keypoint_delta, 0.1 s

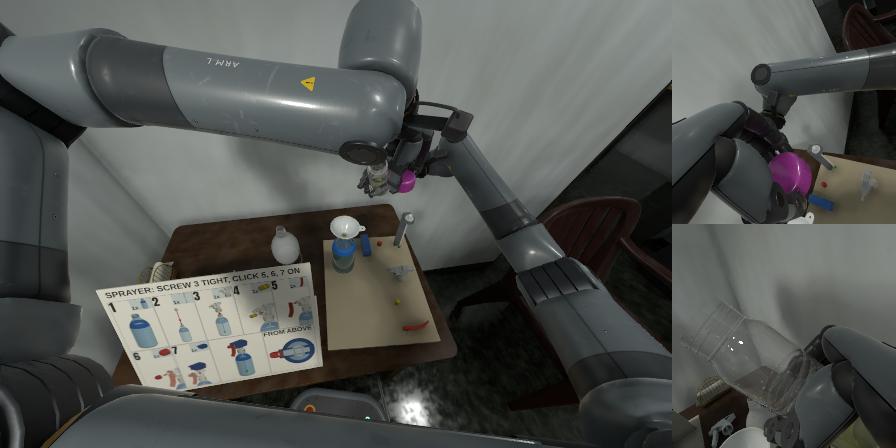R 78 386 473, -70 53 -48, -66 -21 72, 11, tips 15 19 121, 24 54 126, 6 38 120, -12 44 120. L 119 247 328, 1 100 0, -62 1 -79, 38, tips 17 -20 123, 26 -74 125, 6 -74 124, -14 -43 56. Base. Head 6 49. Camera 681, 0 75 66, 100 0 0

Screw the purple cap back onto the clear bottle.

R537491469469473516486478503t503527495i498476490m500500500r500499499 L500500499510500512492500490t502470491i499517496m500515495r500500500 B500500500 E500500
